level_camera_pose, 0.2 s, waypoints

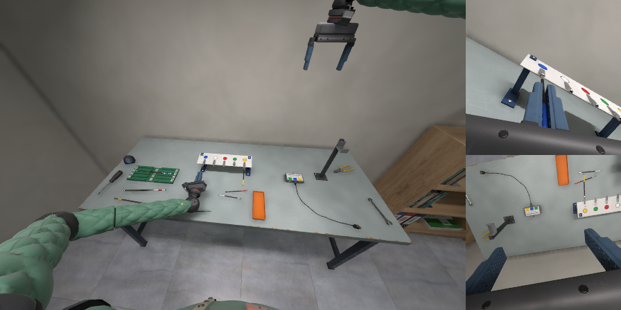R 328 138 638, 0 100 0, -100 0 4, 110. L -213 758 661, 7 -9 99, 95 -30 -10, 5. Camera 880, 0 67 74, 100 0 0
R582535409500600500400500504110 L447689415507491599595470490005

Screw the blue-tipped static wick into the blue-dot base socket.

R582535409500600500400500505110 L447690415512491599597523490000
